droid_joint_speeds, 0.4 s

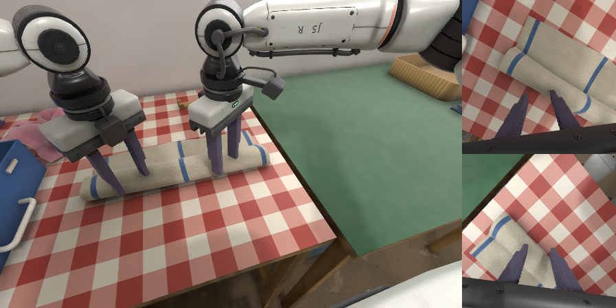R joints 109 31 -101 100 -74 87 31, 447 -117 58, 0 0 -100, -59 81 0, 48. L joints 109 24 -102 94 107 -85 -77, 461 82 58, 0 0 -100, 59 -81 1, 48. Torso joints 199. Base. Head -19 45. Camera 147 -26 391, 67 -23 -71, -33 -95 0

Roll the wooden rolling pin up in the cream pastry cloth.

[-0.09, -0.17, 0.00, -0.52, -0.03, 0.05, -0.35, 0.62, -0.08, -0.21, -0.03, -0.58, 0.00, -0.05, -0.35, 0.62, 0.002, 0.000, 0.000, 0.000, 0.00, 0.00]
